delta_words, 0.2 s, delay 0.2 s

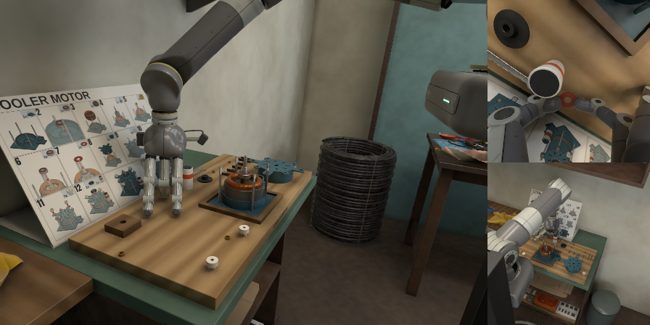R -176 350 733, 0 100 0, 16 0 -99, 20, tips 0 -24 158, 30 124 157, 0 19 160, -30 125 157. Camera 379, 2 34 94, 100 -6 0

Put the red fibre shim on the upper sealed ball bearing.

R right 2 up 22 near 1 tipaway 0 close 15t500503499i500488509m500495498r500488510
